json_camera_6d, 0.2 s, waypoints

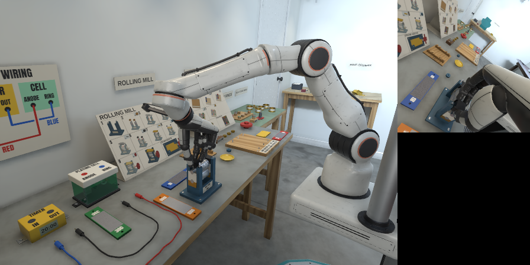R -14 92 848, 2 93 37, 58 -32 75, 21, tips 21 41 177, 34 84 178, 9 84 178, -14 60 80, -31 59 72. Base. Camera 527, 0 -94 -33
{"arm": {"position": [-0.014, 0.092, 0.848], "rotation": [-0.817, -0.197, 0.542, 0.576, -0.317, 0.753], "gripper": 0.021, "thumb": [0.021, 0.041, 0.177], "index": [0.034, 0.084, 0.178], "middle": [0.009, 0.084, 0.178], "ring": [-0.014, 0.060, 0.080], "little": [-0.031, 0.059, 0.072]}, "base": [0.000, 0.000, 0.000]}

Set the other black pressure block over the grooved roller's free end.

{"arm": {"position": [-0.013, 0.094, 0.848], "rotation": [-0.818, -0.197, 0.541, 0.575, -0.316, 0.754], "gripper": 0.007, "thumb": [0.022, 0.062, 0.171], "index": [0.032, 0.074, 0.175], "middle": [0.008, 0.075, 0.174], "ring": [-0.014, 0.061, 0.079], "little": [-0.030, 0.059, 0.073]}, "base": [0.000, 0.000, 0.000]}
